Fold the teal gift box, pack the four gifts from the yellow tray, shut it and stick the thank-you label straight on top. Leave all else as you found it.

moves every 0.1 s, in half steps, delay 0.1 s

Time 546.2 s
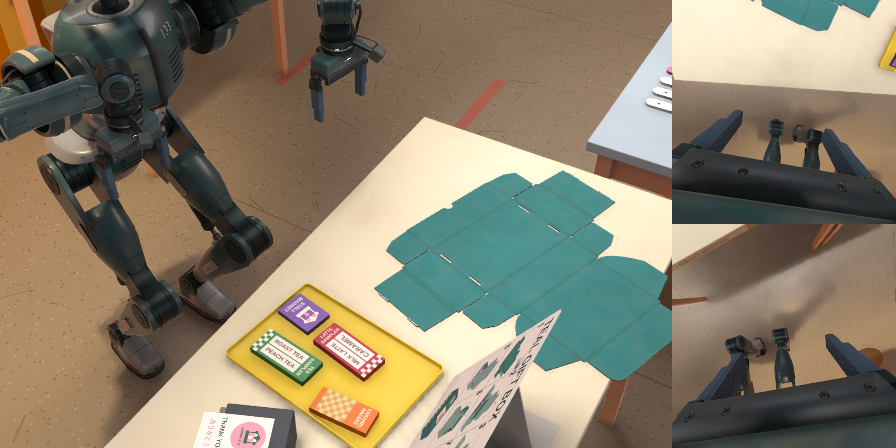C543 R398750551500600501432500427110e328708528 L493743595500600500433500426110e485700669

hold
B503502501
B510506504
B520512507
B530519511
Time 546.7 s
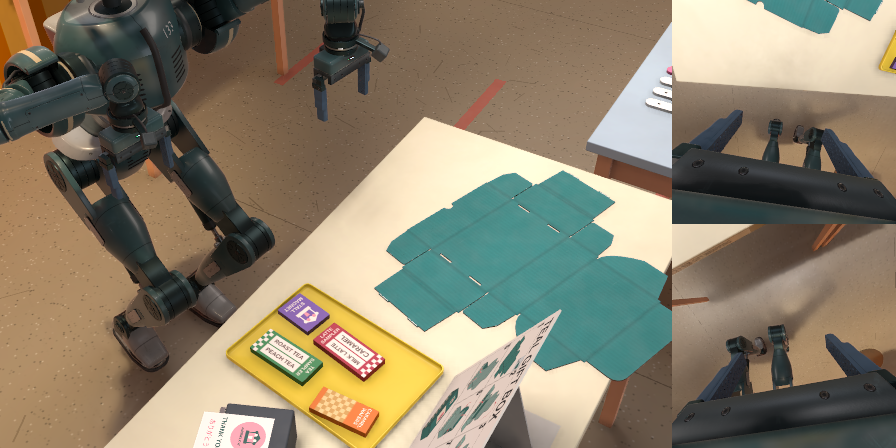C543 R401750550500600501433501426110e330708527 L496742595500600500433500425110e486700669

B539524514
B547529516
B553532518
B556535520
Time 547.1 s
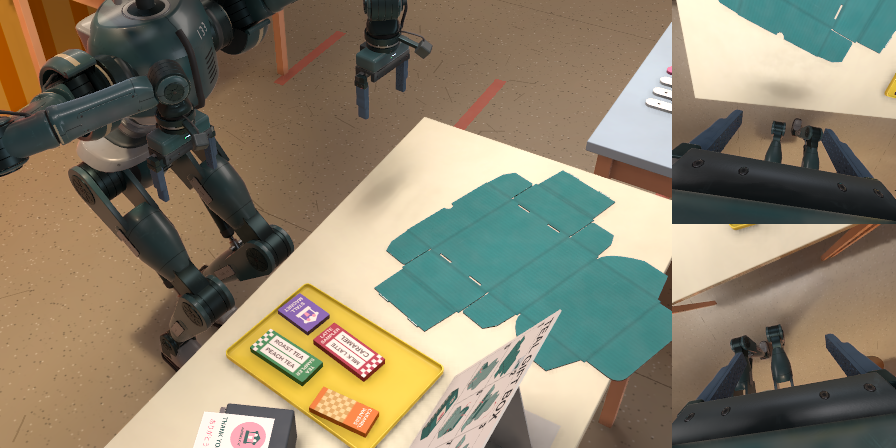C543 R425750548500600501436501423110e352708523 L518742597500600500437500423110e503700670

B557536521
B557537521
B556535520
B552532519
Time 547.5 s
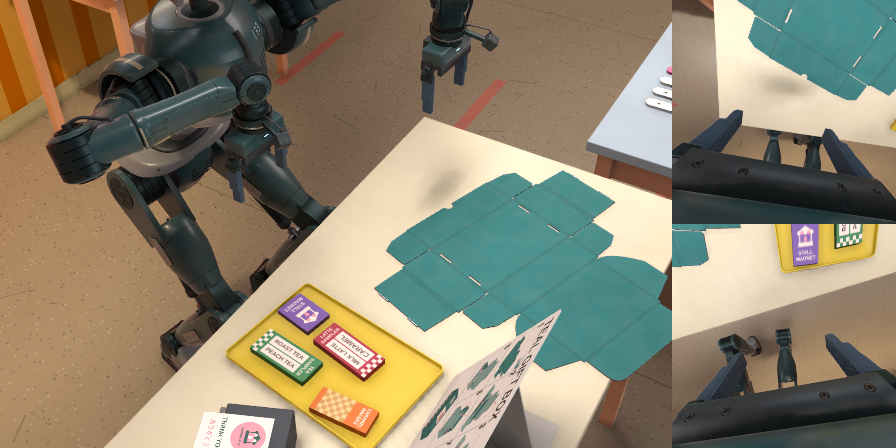C543 R459750547500600501440500420110e388708517 L549743601500600500441500419110e529700673

B546529516
B539525514
B531519511
B521512508
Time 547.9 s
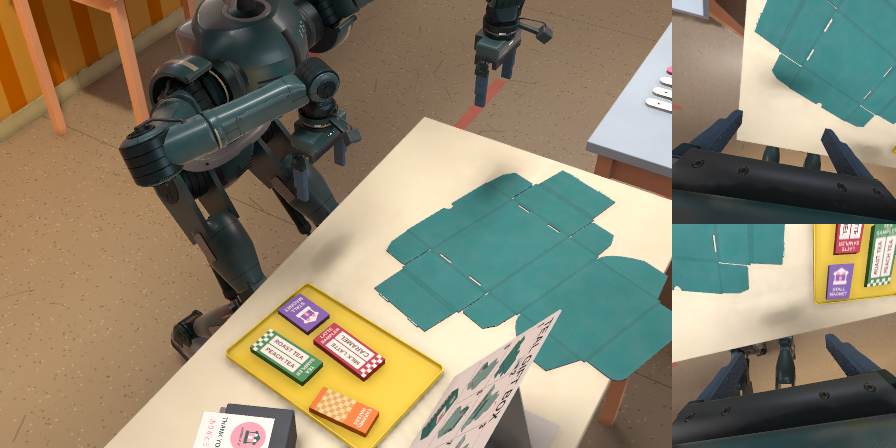C543 R486750547500600501444500417110e418708514 L573743606500600500445499416110e551700677

B511506504
hold
hold
hold
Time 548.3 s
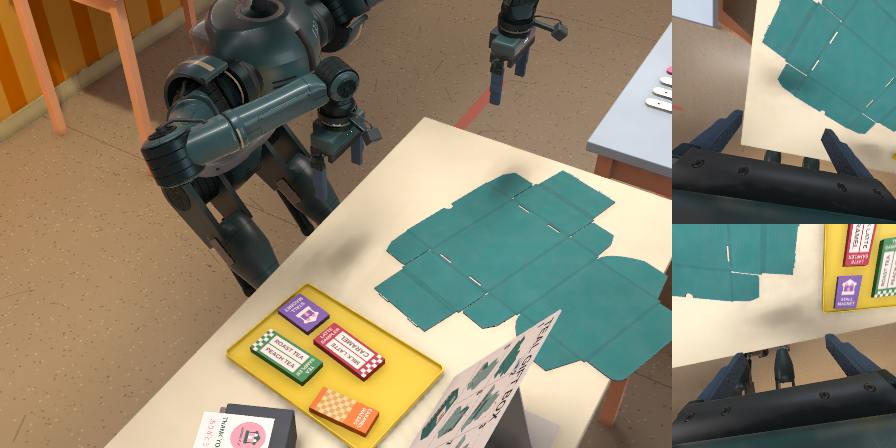C543 R491750547500600501445500416110e426708513 L578743607500600500446500416110e558700679

hold
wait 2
R500492500e500492500 L500492500e500492500
R500478500e500478500 L500478500e500478500
R500464500e500464500 L500464500e500464500
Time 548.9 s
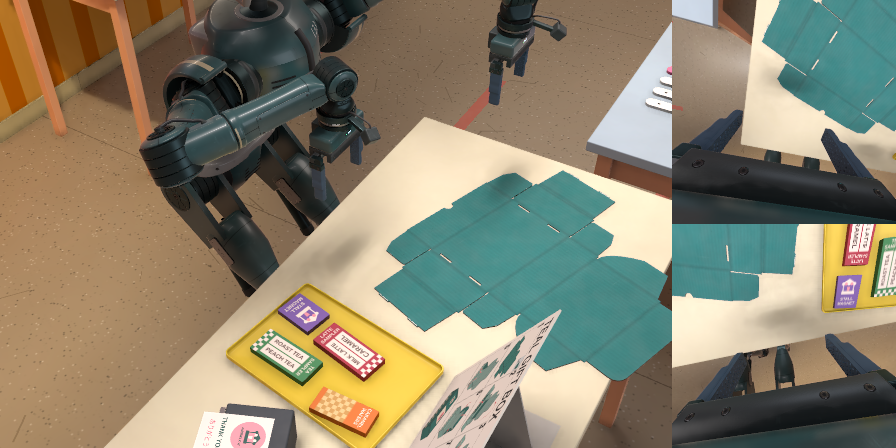C543 R491750547500600501445500416110e426707513 L578742607500600500446500416110e557700678

R500452500e500456500 L500452500e500456500
R500444500e502452502 L500444500e498452498
R500448500e502454502 L500448500e498454498
R500456500e500458500 L500456500e500458500
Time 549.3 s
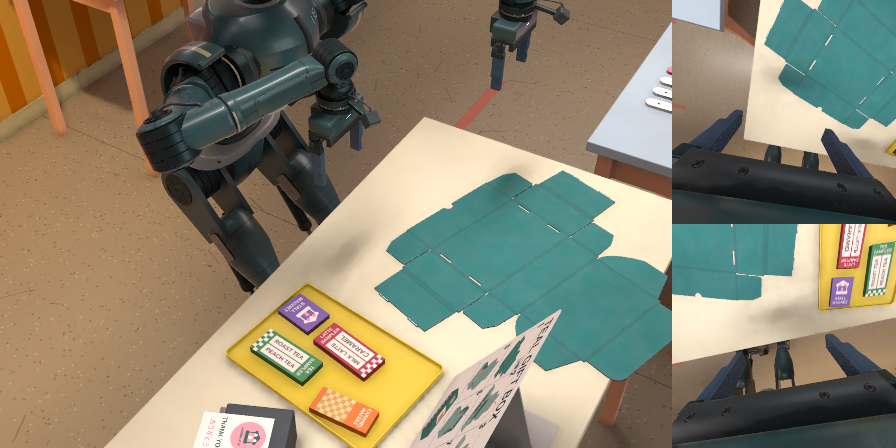C543 R491740547500600501445500416110e426699514 L578732607500600500446500416110e557691678

R500460500e500458500 L500460500e500458500
R500460500e500458500 L500460500e500458500
R500460500e500458500 L500460500e500458500
R500460500e500460500 L500460500e502460500
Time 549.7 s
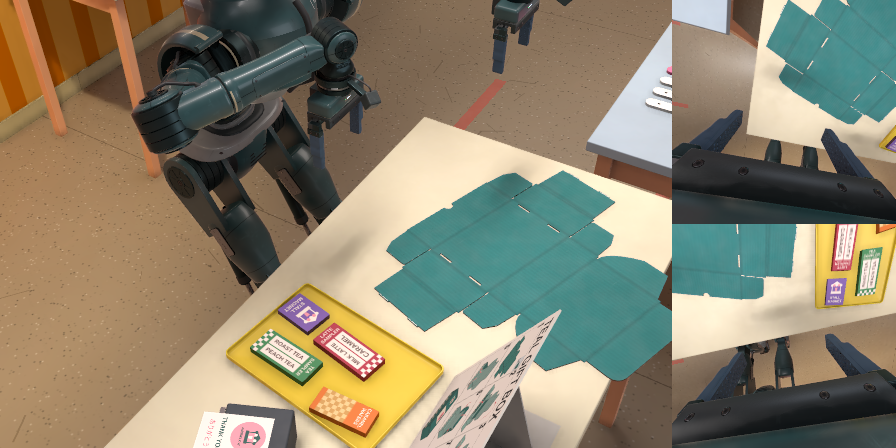C543 R491731547500600501445500416110e426690514 L578723607500600500446500416110e557682678

R500462500e500460500 L500460500e500460500
R500462500e500460500 L500462500e500460500
R500460500e500460500 L500460500e500460500
R500462500e500462500 L500464500e502462500
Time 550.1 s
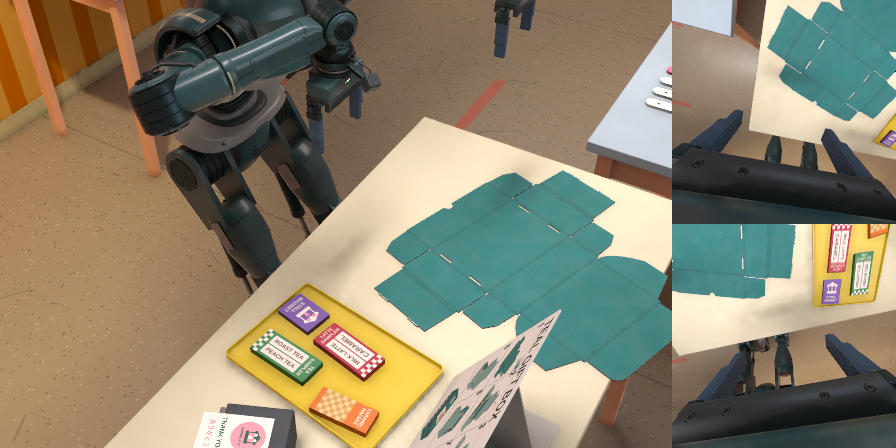C543 R491723547500600501445500416110e426681514 L578715607500600500446500416110e557673678

R500474500e498466498 L500474500e504466502
Le502480502
hold
R500500500
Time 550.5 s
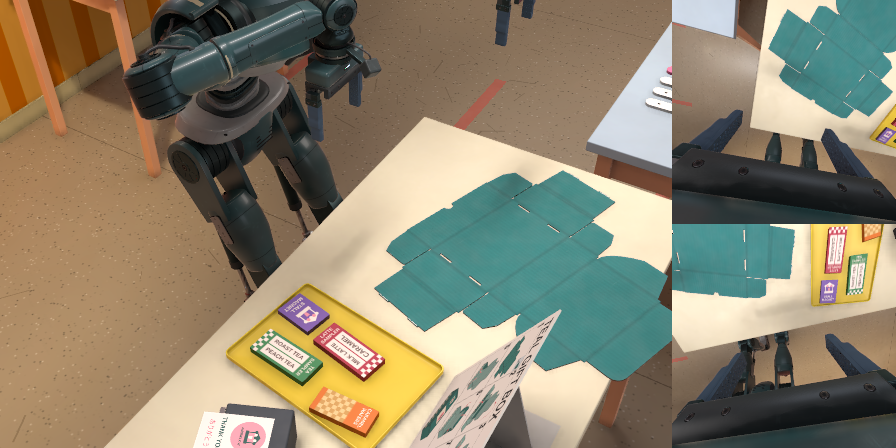C543 R491717547500600501445500416110e426675513 L578709607500600500446500416110e557667679

hold
hold
R528518500501502494460 L512524485493504495460
R557538499503504490460 L526554471487508490460
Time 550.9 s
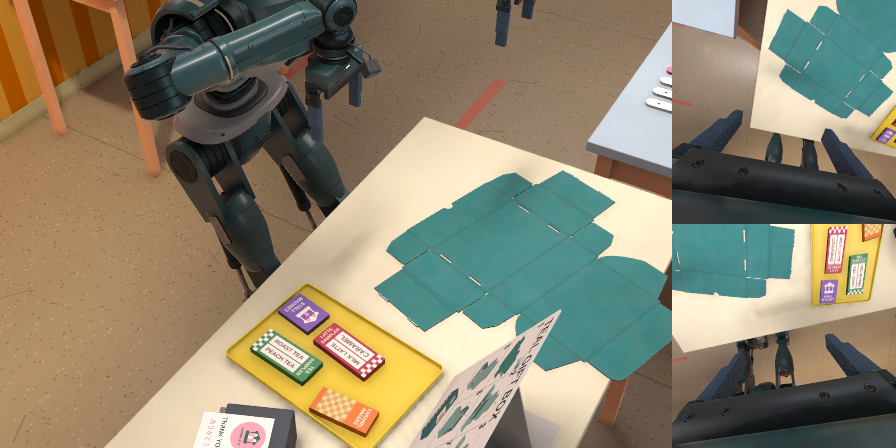C543 R491717547500600501445500416110e426675513 L578710607500600500446500416110e557667679

R579552498504506486460 L537576462481512488460
R587556497504506484460 L540582459479514487460
R589558499504506482460e548516500 L538584456478514485460e516540504
R589560499504506482460e548516502 L538584455478514485460e514540502
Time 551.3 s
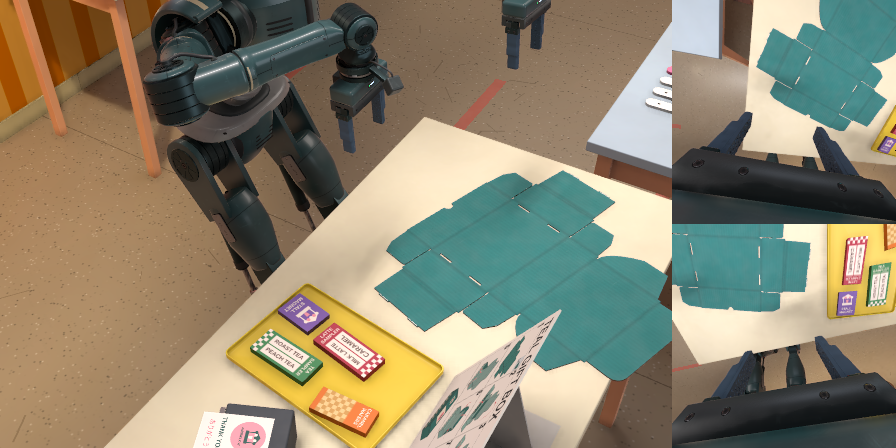C543 R506727547508600503442507419079e434678513 L584723600507599488440495421081e561674679

R589558497504506482460 L538582455478514485460e512542500
R591560498504506482460 L540584457478514485460
R591558498505506480460 L540584457478514485460
R589558499505506480460 L540584457478514485460
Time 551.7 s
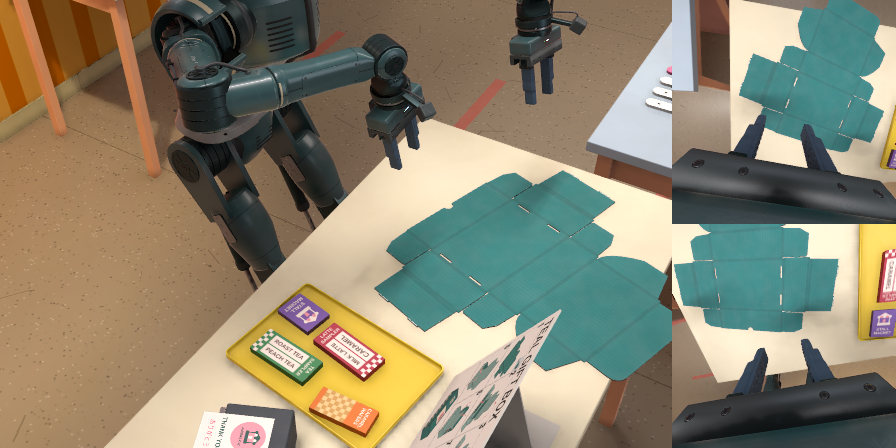C543 R524739547520598505440516422043e445682514 L592741591516595472431490428045e563683679

R589558499502506482466 L538582455476512485464
R589558497502508482500 L538582455476512485500
R591558498504508482500 L538582456478514485500e503558478
R591558498504506482500 L538580456478514485500e497558475
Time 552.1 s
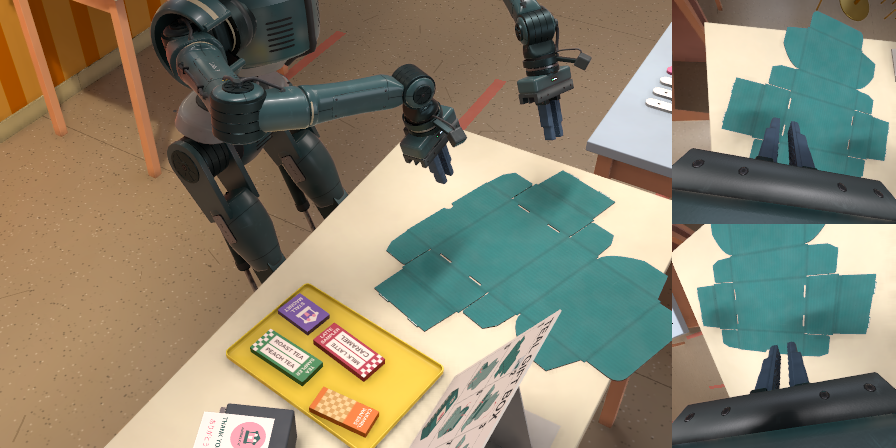C543 R543751546532594506439526425007e456690516 L600759582522587455423487437009e565696677

R591556498504506482500 L533570462482512486500
R589556497505506480500 L526556469485508490500
R589556497505506480500 L516530482491504493500
R587556499504506482500
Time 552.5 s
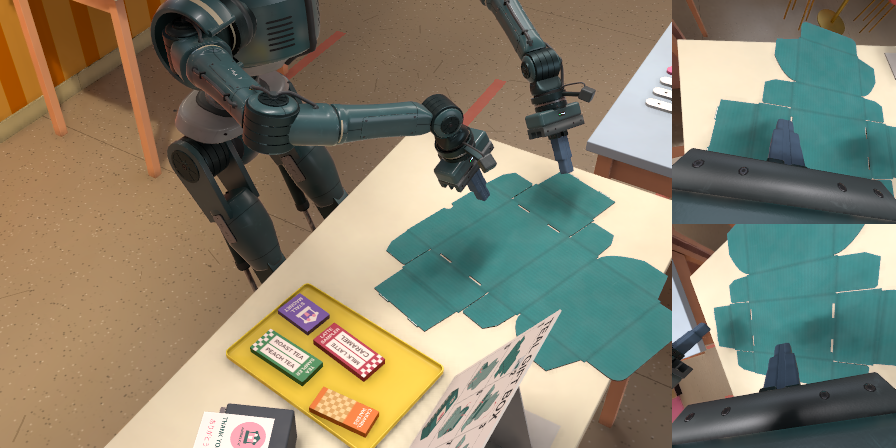C543 R561763545544590507439535429000e467699521 L607773574525578443417487446000e564708671

R579548500502506484500 L502500500
R565538498502506486500
R537520497
R512506498
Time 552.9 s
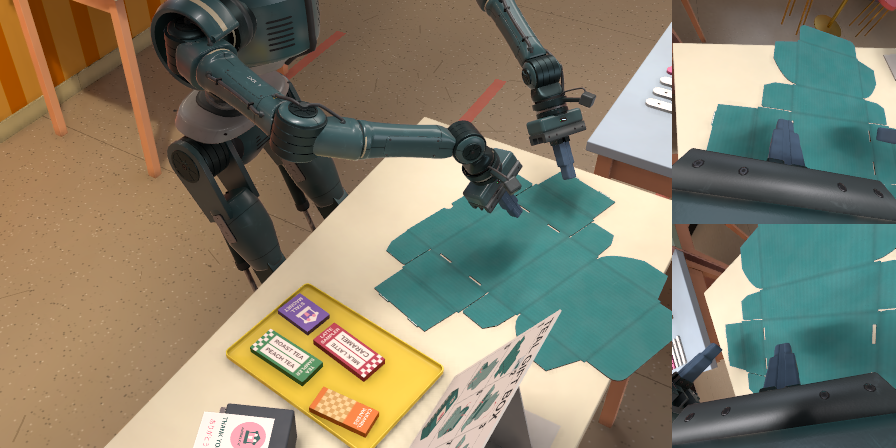C543 R577774545553584507441543432000e477709529 L608775573526577441416487447000e564709671

R502498500
hold
R500506500 L500506500
R500536498 L500536500500500502500
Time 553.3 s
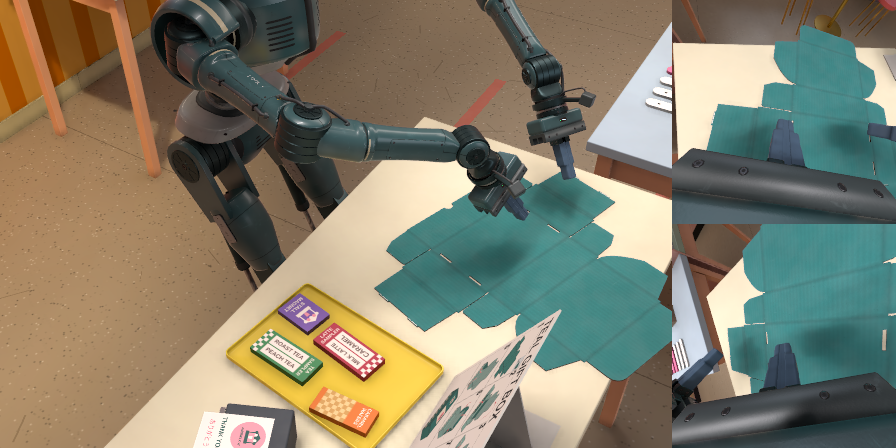C543 R579775545554584507441544433000e478710530 L608775573526577441416487447000e564709671

R499570496502502500500 L500572500
R499592496 L498596502502500502500
R499592496502502500500 L498594500
R498574498 L500574502502500500500
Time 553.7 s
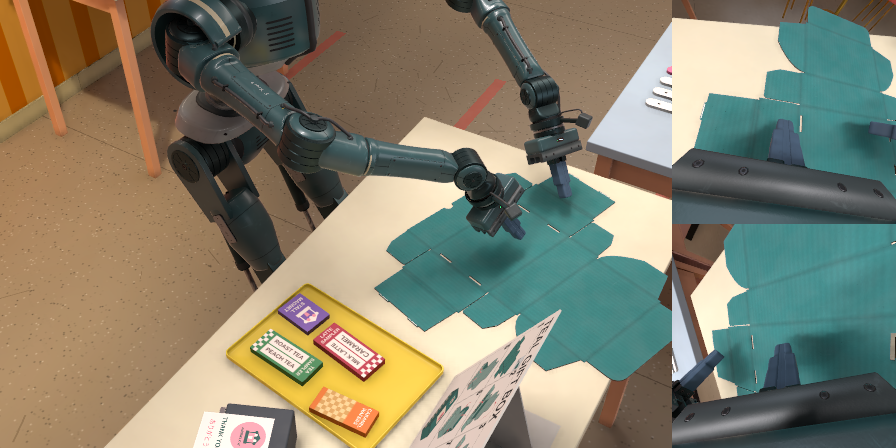C543 R579789544554584507440545434000e479717533 L607790573525577442417486446000e562717668

R500550498 L500550502e490528481
R500522500 L500524500e495510489
R496512501502498502500 L498510502502500502500
R484512512509496509500 L486512512513498512500
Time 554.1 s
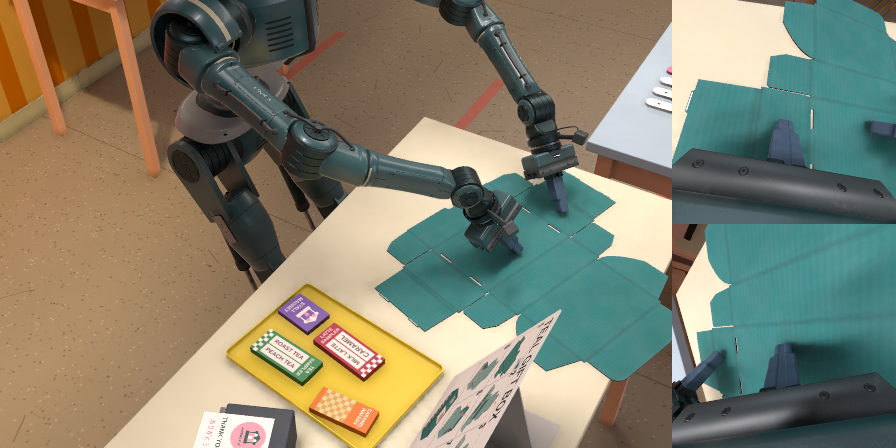C543 R579797544555583507440545434000e480724536 L607797573525577442417487446000e560723665

R471514522516494516500 L473512525525496521500
R462514531521492521500 L461514533533494526500
R459514533521492523500 L457514537533494526500
R457514537521490521500 L455514539531494528500
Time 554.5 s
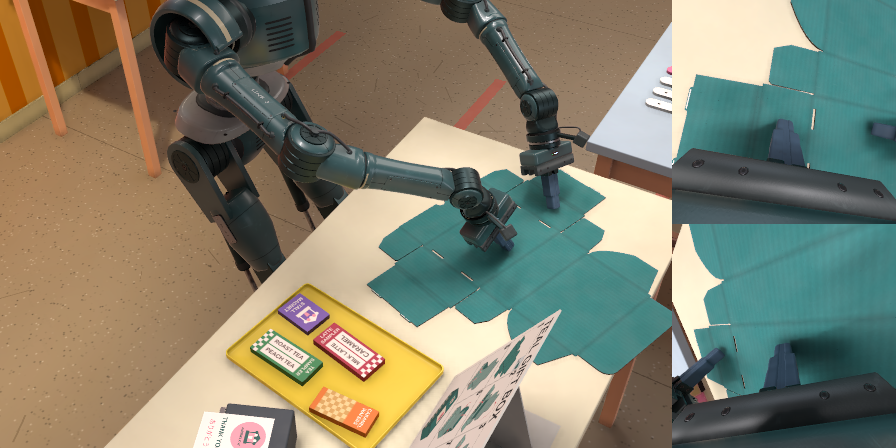C543 R574797548546586519438547437000e479724535 L603798578516588455420485441000e560720663

R454514541518490518500 L452514540531492528500
R452514542514488516500e488500486 L450514544533492528500e496488485
R450514542509488511500 L448514546530492530500e500490486
R450514542505488509500 L443514549527490528500
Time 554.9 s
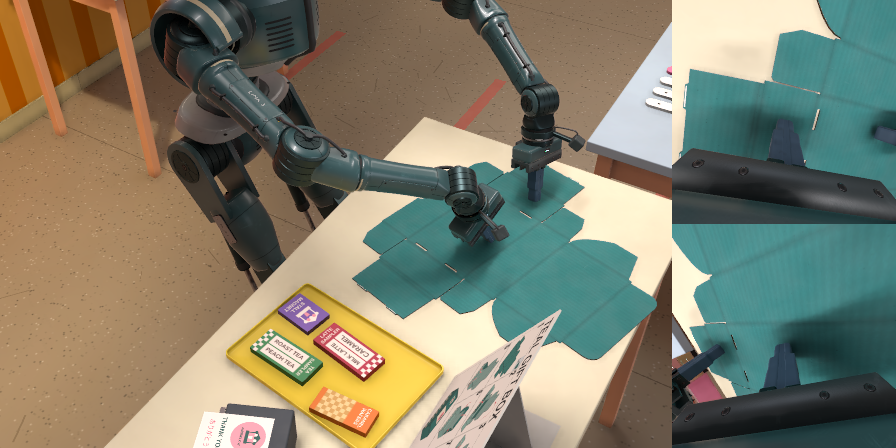C543 R566797555536588532438548438000e476725533 L594798586500597475427483434000e561717661

R450514540501490506500 L439514551521490521500
R452514540501490504500 L437512552514490514500
R452514540502490502500 L437512552509490509500
R452514540501490504500 L437512552503490504500
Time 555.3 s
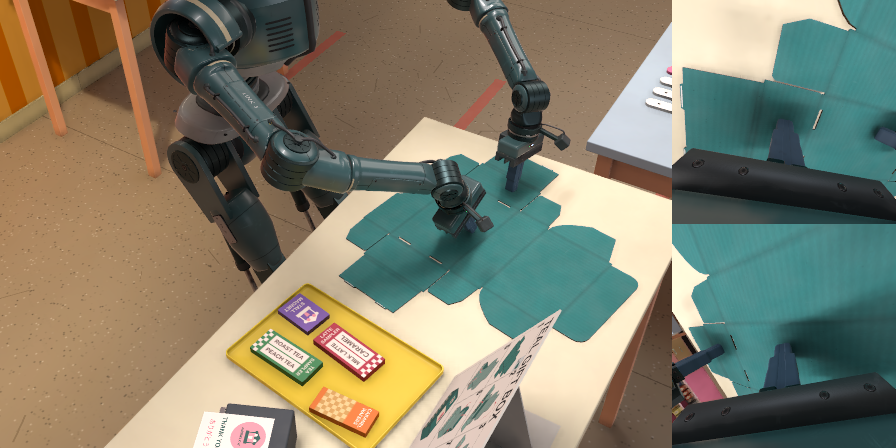C543 R557797562533588535442548434000e472723528 L582799595490598486434483427000e562715666

R452514542501490504500 L437512552501490504500e511482558
R452514542499490504500 L439512551501490504500
R452514540499490504500 L439512551502490502500
R450514540501490504500 L437512550502490502500
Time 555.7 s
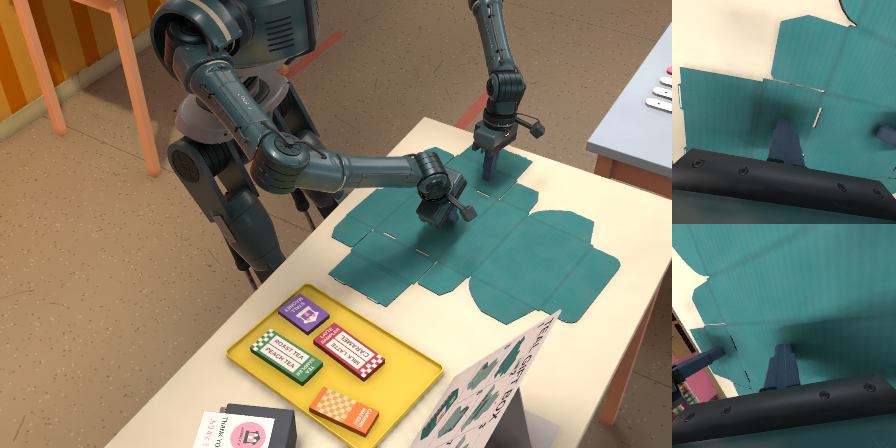C543 R549797570530588536446547430000e468722525 L571799605490598485440482422000e565710677

R452514540501490504500 L437512550502490502500
R455514539501490504500 L439512549504490502500
R459514535501490504500 L446512543501492504500e500490534
R471514524e498500498 L464512530501494504500e498496518
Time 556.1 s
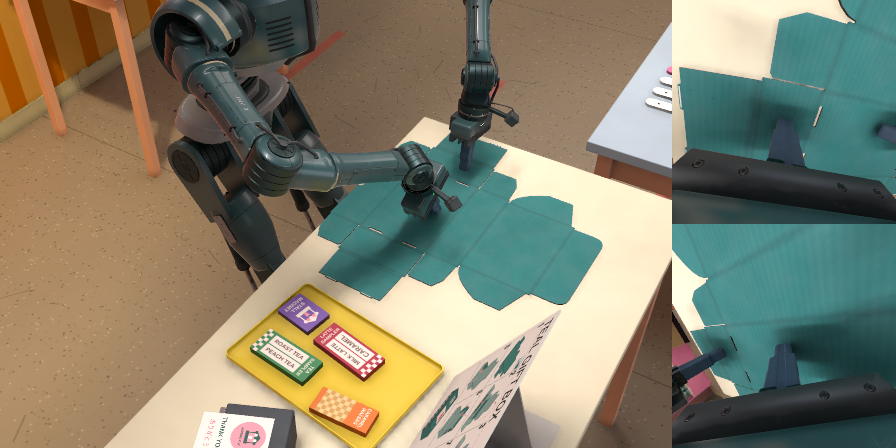C543 R540797577528588539451548427000e465721523 L559799614492599485445483418000e565708687

L482512516
hold
R494512503500500502500
hold
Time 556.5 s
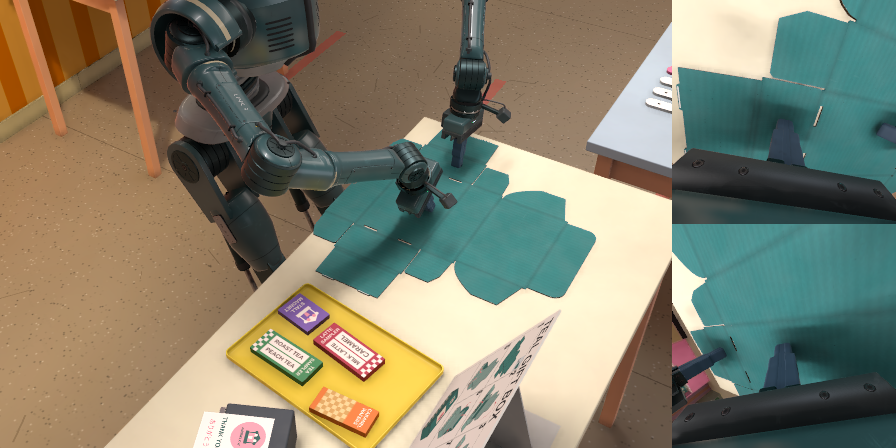C543 R538798579527588540452548426000e465721523 L557799616491598484447482417000e565707690

hold
R498518502 L494476503502502500500
R500522502 L490446503502506500540
R498522500 L480440497498518498540
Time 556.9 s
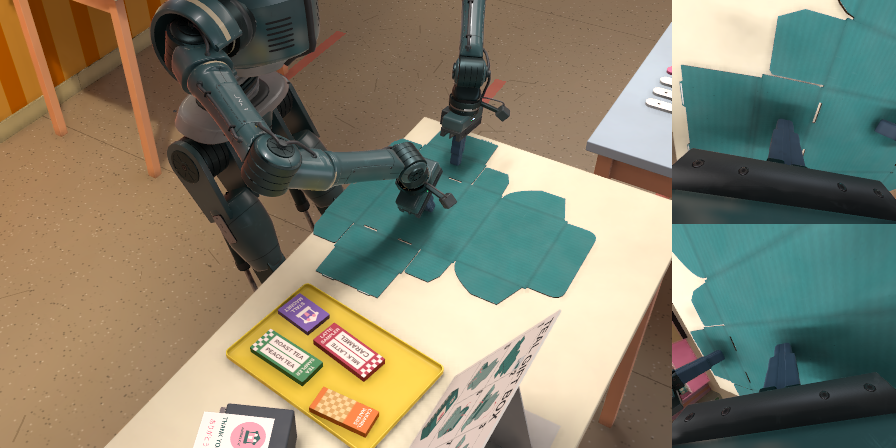C543 R538798579527588540452548426000e464721522 L556795616491599485446483418000e565707690

R498522500 L470460496497530494540
L465478491497536492540
L463488489497536492540
L463494491497536494532e504490484
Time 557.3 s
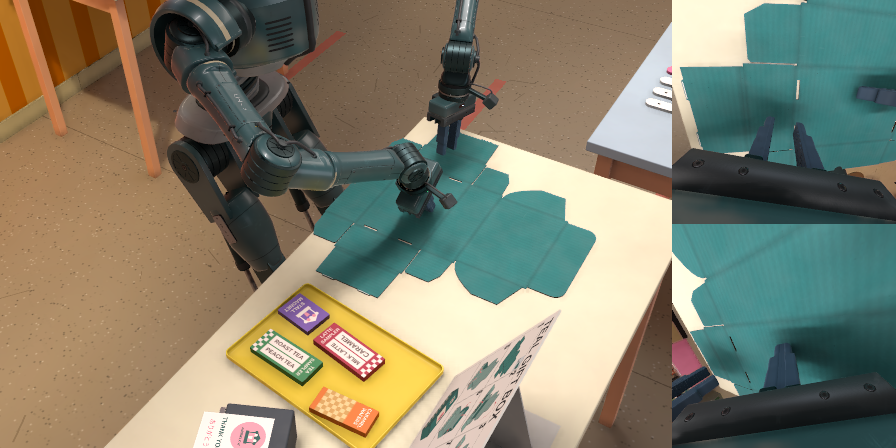C543 R538798579527588540452548426000e465721523 L549788615493599485429484431032e565702691

L465494493497536494500e502490486
L465494491497538492500e502488484
L463496491497538492500
L463496491495536491500
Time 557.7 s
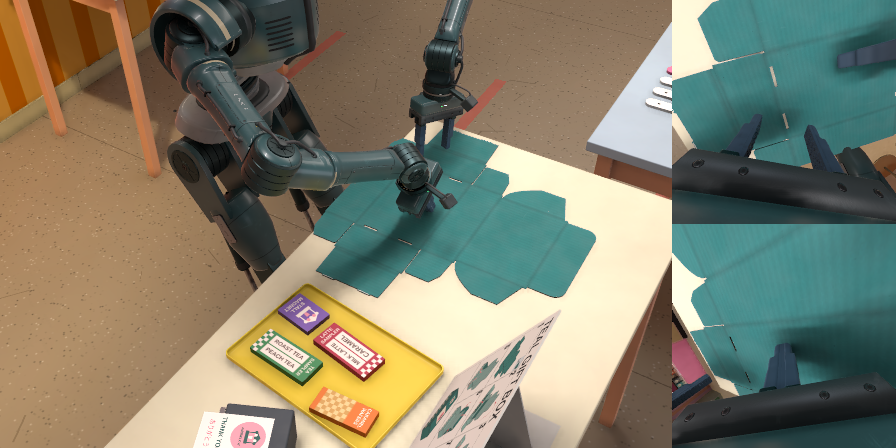C543 R539798579527588540452548427000e465721523 L541786613494599484413488453060e565700688

L465496493495536491500
L464496495495536491500
L464498495495536491500
L464500497495534489500
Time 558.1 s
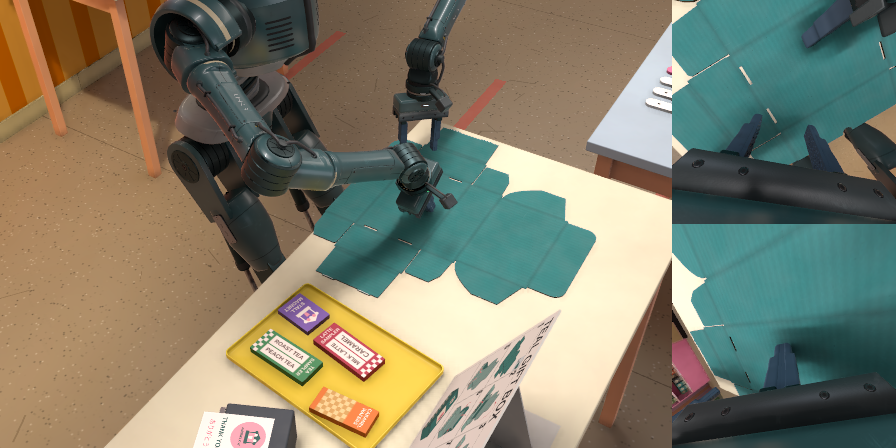C543 R539798579527588540452548427000e465721523 L533785612497598482403493478060e565699684

L466500502495534489500e500492482
L467502504493536489500
L467502504492534487500
L467506506492534487500
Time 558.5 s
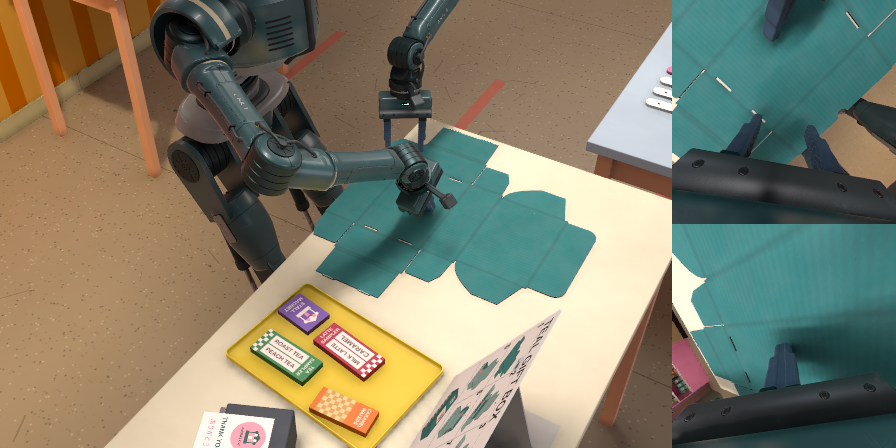C543 R539798579527588540452548427000e465721523 L526785613500598478400501504060e565698681

L467506506494534487500
L467506508494534487500
L467506508492534487500
L468506510492534487500
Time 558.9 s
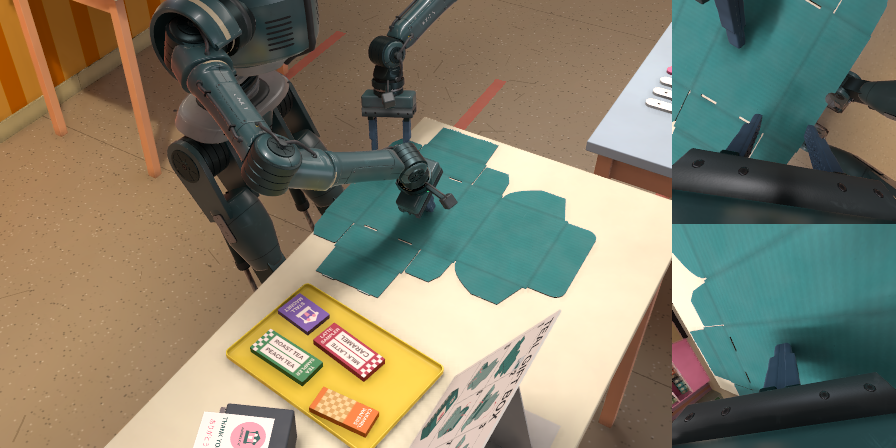C543 R539798579527588540452548427000e465721523 L518786614503596472405511528060e565700678

L468506510492532487500e499506478
Re501512504 L469506508492532487500e497508477
L471504506492530487500
L481502504495520491500
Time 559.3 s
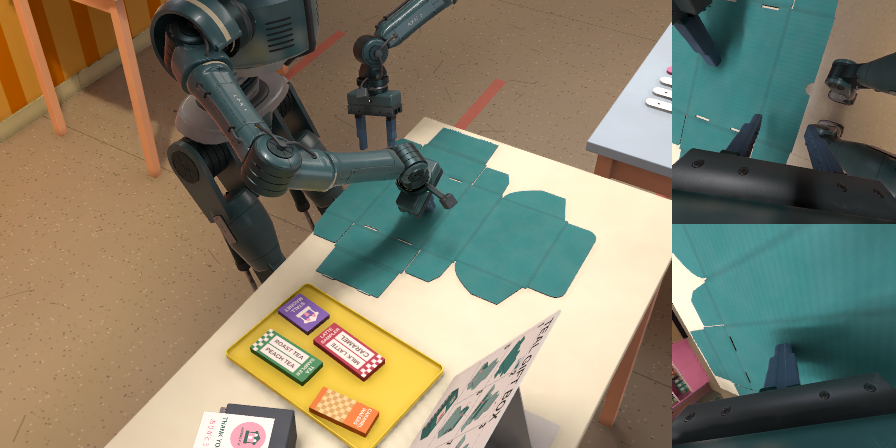C543 R539798579527588540452548427000e464721523 L511787616505594465416523548060e565702674

L494502501
hold
hold
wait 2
L504504499
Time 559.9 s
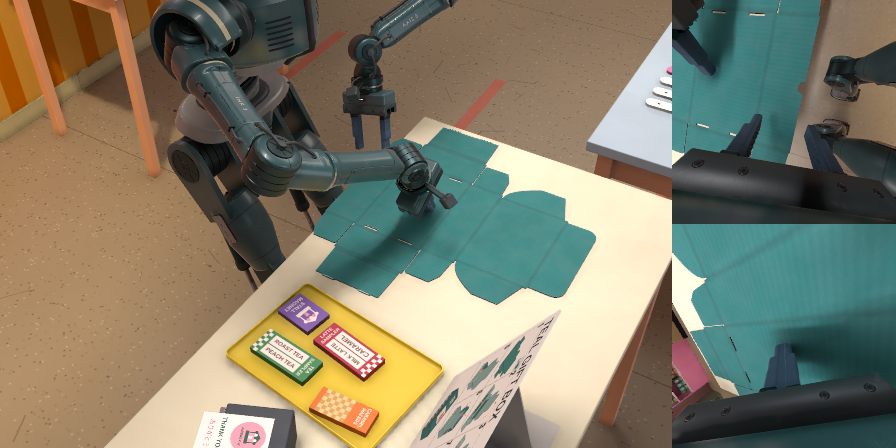C543 R539798579527588540452548427000e464721523 L510787617506593463419526553060e565703672

hold
hold
hold
L510530501
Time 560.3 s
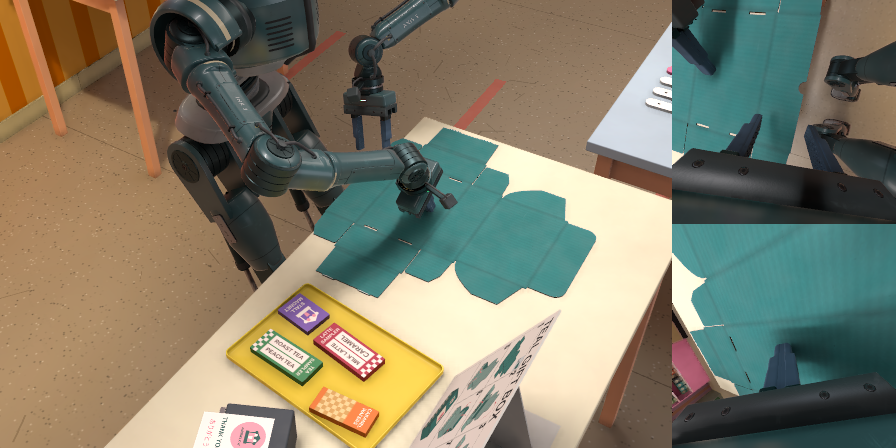C543 R539798579527588540452548427000e464721523 L510787617506593463419526553060e565703672

L518558504500498500500e498560530
L518562502e498564532
L512546500e495550524
L513526492e496528516
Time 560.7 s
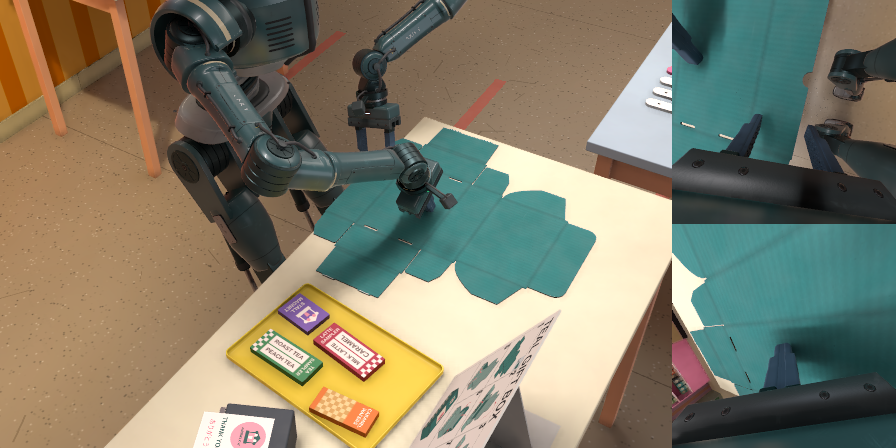C543 R539798579527588540452548426000e464721523 L512797617506593463419526552060e564712677

L515510490e500512516
L517502490e501500510
L515500490
L513488492
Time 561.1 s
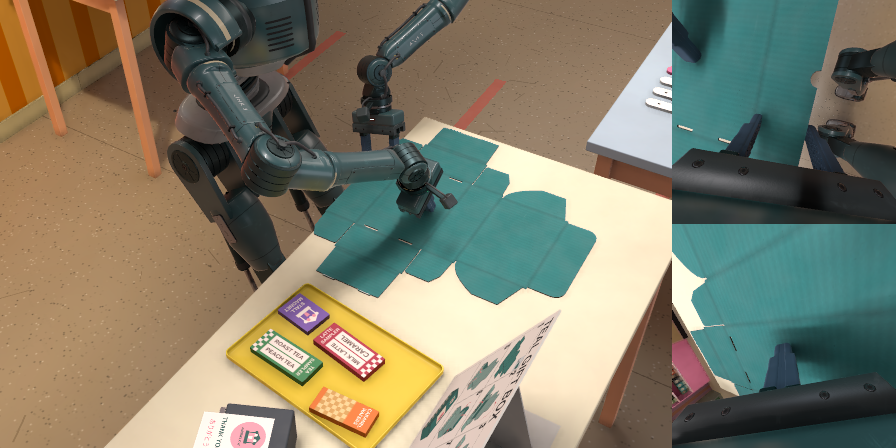C543 R539798579527588540452548427000e464721523 L515799616506593464419526552061e564716679

L513472492
L516456488
L522448485
L529446480
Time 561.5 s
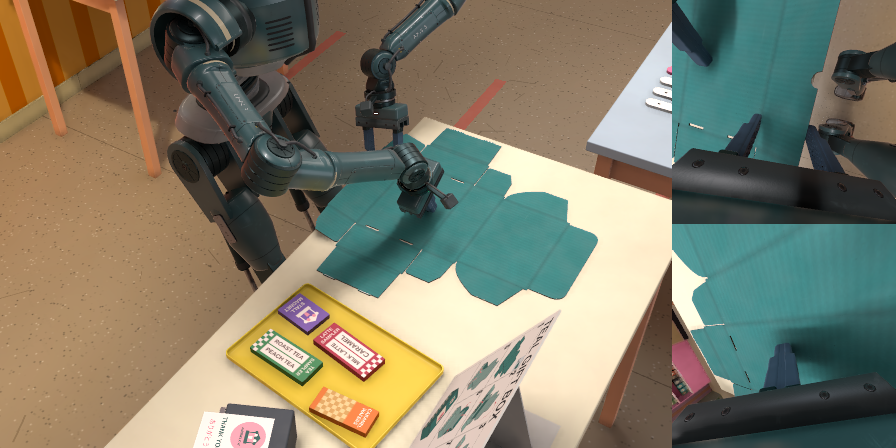C543 R539798579528588539452548427000e465721523 L517793615505593464419525553062e565712680

L538452475
L547462468
Re503508504 L553472464e500458502
L557484463
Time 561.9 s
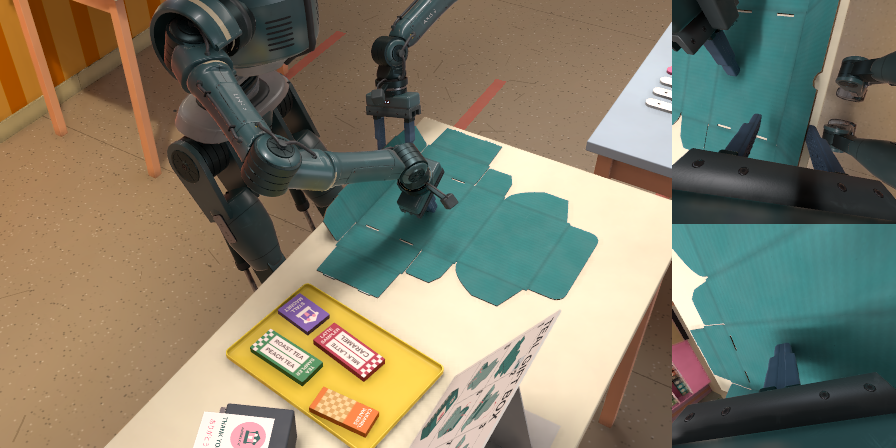C543 R539798579528588539452548427000e465721523 L523784610505593464419525553061e565702682

L555496465
L555510467
L553522466
L548534470
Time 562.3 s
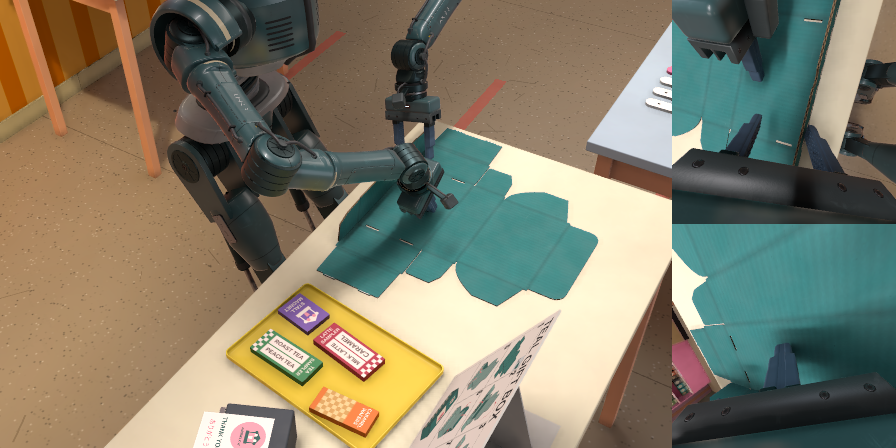C543 R539798579528588539452548427000e465721523 L533784604505593463419525552061e565698681

L539538477
L524528487
hold
hold
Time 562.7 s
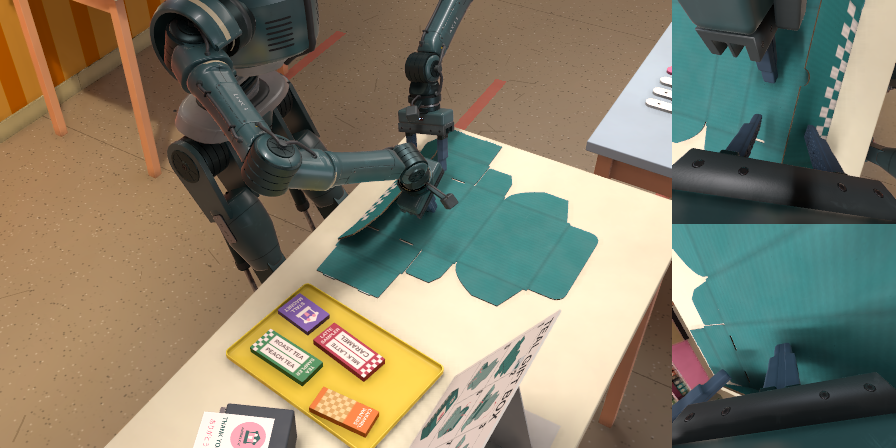C543 R539798579528588539452548427000e465721523 L539788600505593463419525552060e565700679

L504506501
L489490511
L467472524
L447468536e500486514
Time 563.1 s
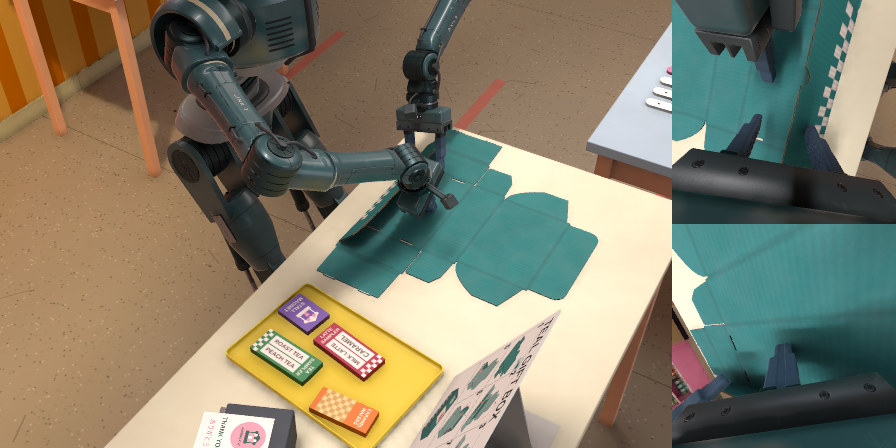C543 R539798579528588539452548427000e465721523 L537787601506593463419526552060e565700679

L438472540e500492512
L447458537500498500500e500480514
L464442532502496502540
L492446529503486506500
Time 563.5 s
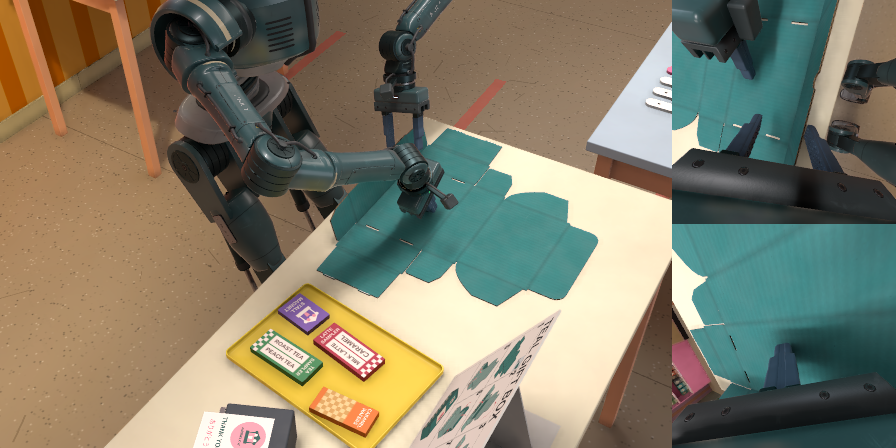C543 R539798579528588539452548427000e465721523 L526778609507593463418526551060e565697682

R490520503 L518468531507474511500
R490506503 L534488533508466513500
R488490500499498506540 L538496533508464513500
R487470494498500504540 L536500533506466513500
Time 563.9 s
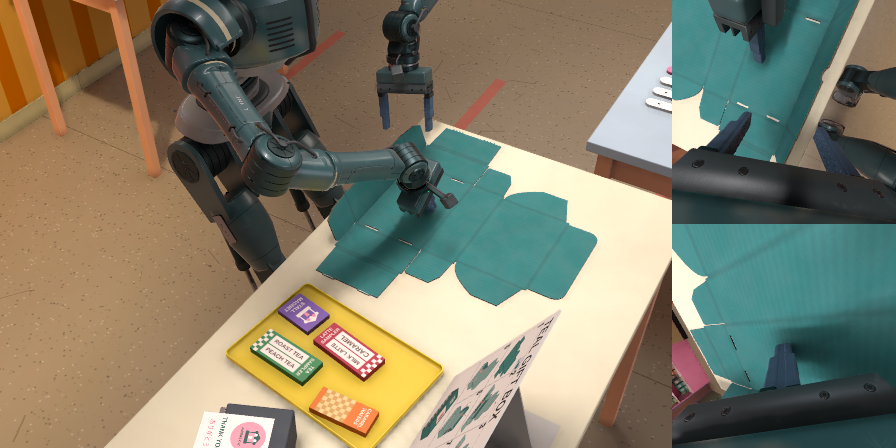C543 R539797579527588539452548426000e464721523 L529772616506595469408518535092e564692691

R486454486498500504540 L534500533506466513500
R477460473493500505540 L534502533508466513500
R467478459491500507540 L536502531508466513500e491494537
R460492452489500507540 L536502531509466511500
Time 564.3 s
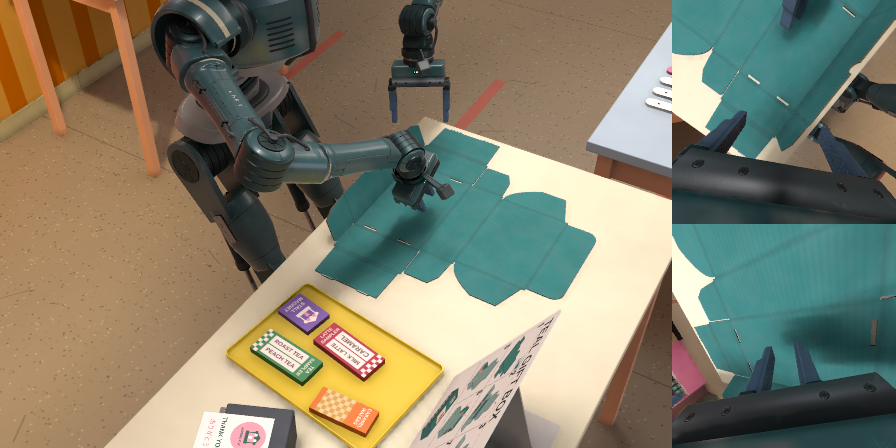C543 R535790575524590536451544425032e462716520 L537772623504597475401507512100e563692700

R458498450489500507540 L535504527507464511500
R458500450487500508540 L533510524507464511500
R460500450487498508540 L534514520507464509500
R458502452487498506536e472478486 L532516518507464509500
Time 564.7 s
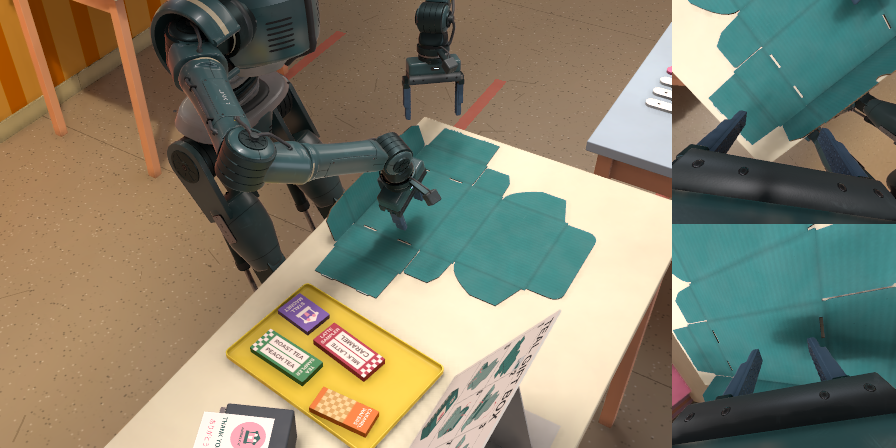C543 R526789565520594528448535422068e455712516 L544773628502598480401499487100e561693707

R458502450489500507500 L530518516507464507500
R458500452489500507500 L531520512505464507500
R460500450487500508500 L531522510505464505500
R458500450487500508500 L529524508505464505500
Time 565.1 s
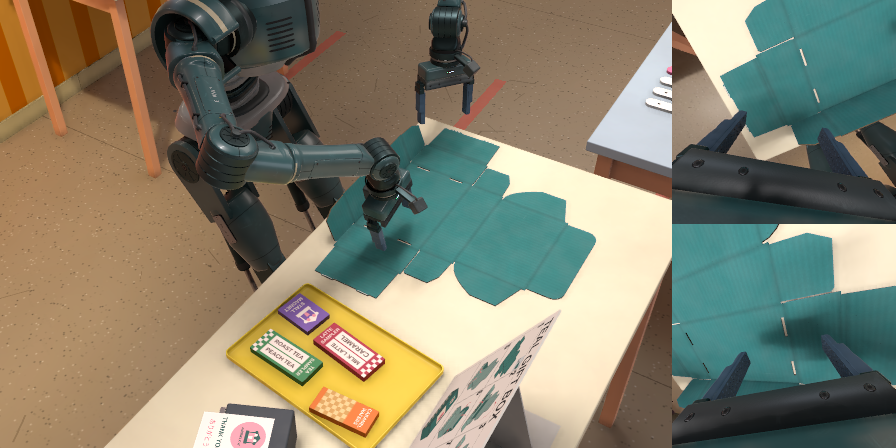C543 R517789554515597521448525419100e448708513 L551777631501599485408495461100e561694709

R458500450487500508500 L529526506505464505500e504506486
R458500450489500507500 L528528506505464505500e504504484
R460500452489500507500e467484492 L528526506505462505500
R460498452489500509500e471484494 L529526506505462505500
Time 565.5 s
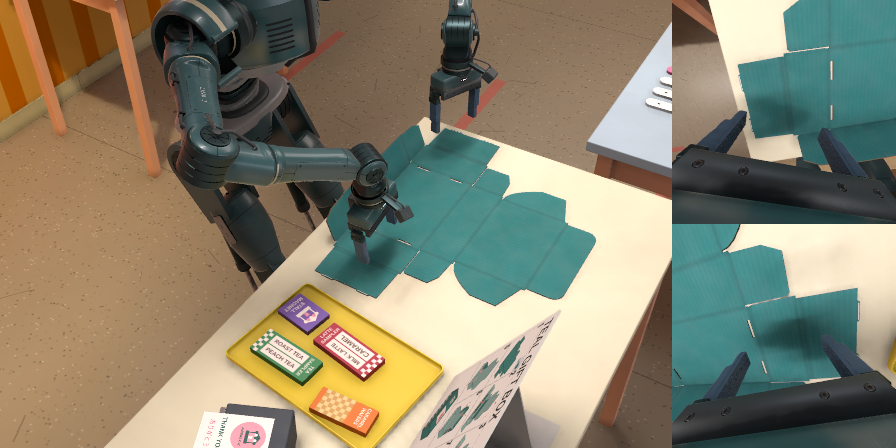C543 R508789544510599512446516417100e441706511 L557783633501599490422494438100e561696707

R463498457489500509500 L529526506505464507500
R468500464489500507500 L528528506505466505500
R476502471492500503500 L526524505505468505500
R486500482496500501500 L516514504504478502500
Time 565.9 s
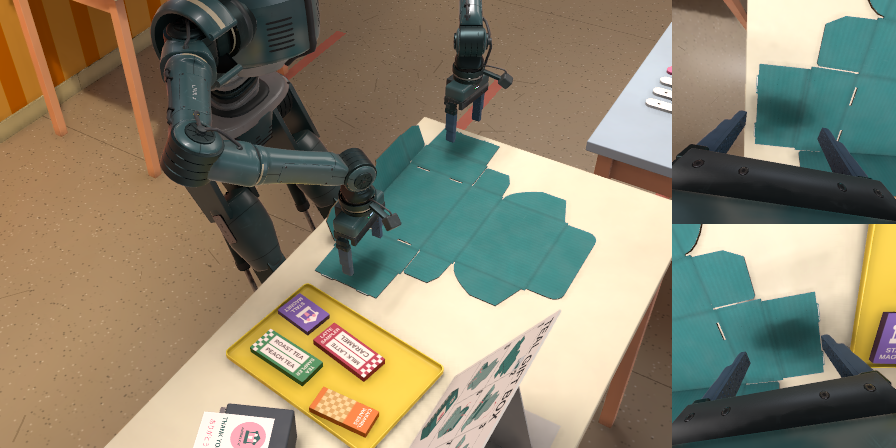C543 R501789536505600505446507416100e435704510 L562788634499600494441494420100e562698705

hold
hold
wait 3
L498498500
hold
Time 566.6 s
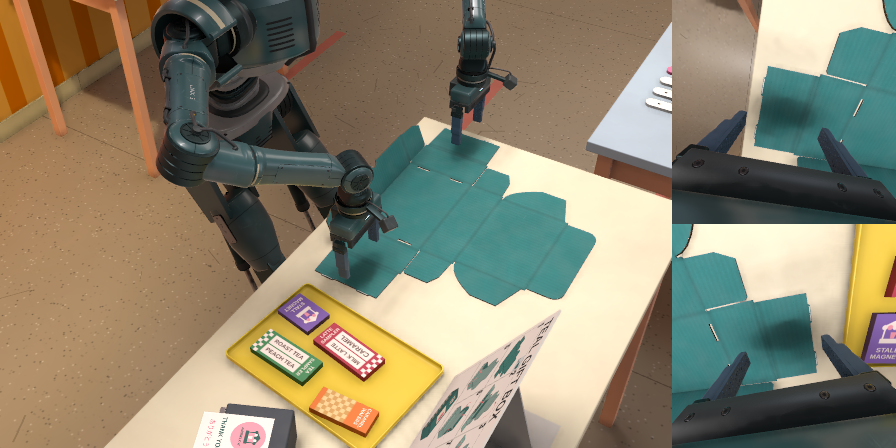C543 R500789534504600504446505416100e433703509 L564789634499600495446495416100e562699704

hold
hold
R493526505500502500500 L494528499
R487552508 L490554497502502500500
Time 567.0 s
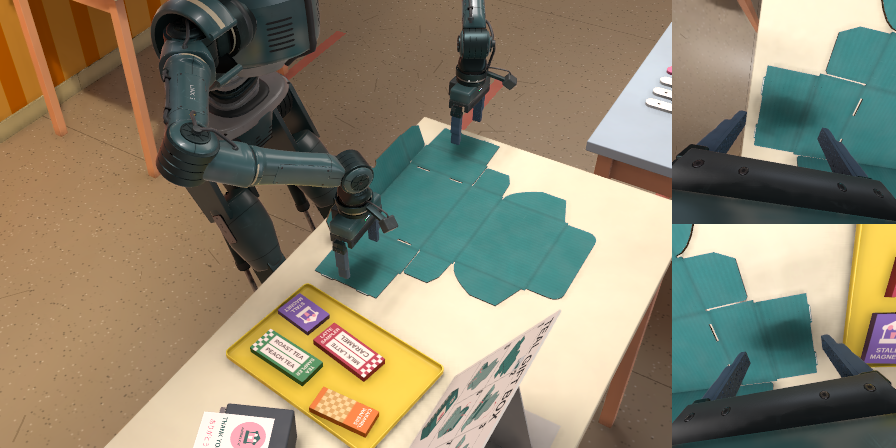C543 R500789534505600503446505416100e433703509 L564789634499600494446495416100e562699704

R487556508500502502500 L490558497
R495540505 L495540495
R503520508 L495520493
R507508511 L493506489
